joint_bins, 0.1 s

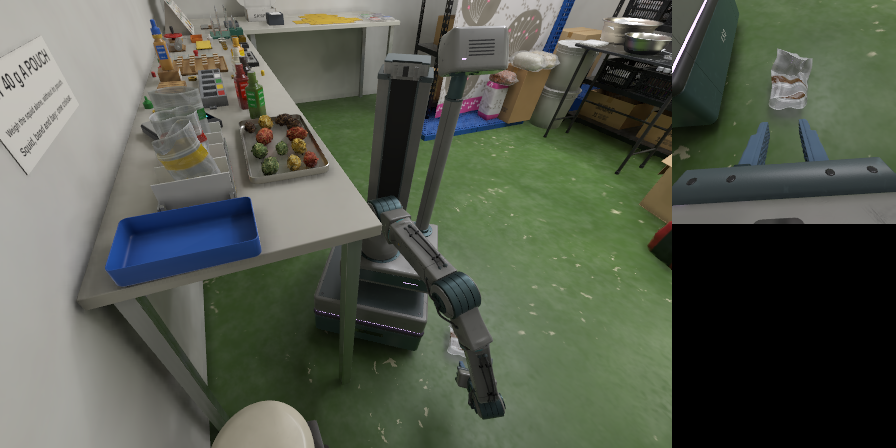R joints -34 80 11 74 20 68 25, 320 374 154, -76 0 -65, 0 100 0, 36. Torso joints 12. Base. Camera 894 36 1236, -73 -18 -66, -24 97 0

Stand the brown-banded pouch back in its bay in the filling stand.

128 140 129 114 128 136 127 83 128 128 128 128
